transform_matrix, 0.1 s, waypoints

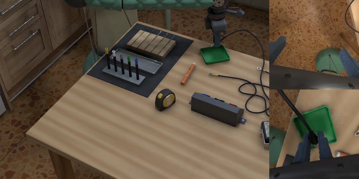R 798 185 69, 2 5 -100, 97 -24 1, 16. L 776 477 252, 0 0 -100, 0 -100 0, 110. Camera 2011 -484 1154, -69 18 -70, 32 95 -7
right matrix: 0.240 0.971 0.018 0.798 0.969 -0.241 0.050 0.185 0.053 0.005 -0.999 0.069; gripper: 0.016
left matrix: 1.000 0.001 -0.003 0.776 0.001 -1.000 -0.001 0.477 -0.003 0.001 -1.000 0.252; gripper: 0.110

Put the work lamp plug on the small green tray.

right matrix: 0.240 0.971 -0.012 0.797 0.969 -0.240 -0.052 0.184 -0.053 0.001 -0.999 0.047; gripper: 0.000
left matrix: 1.000 0.001 -0.002 0.776 0.001 -1.000 0.000 0.477 -0.002 0.000 -1.000 0.252
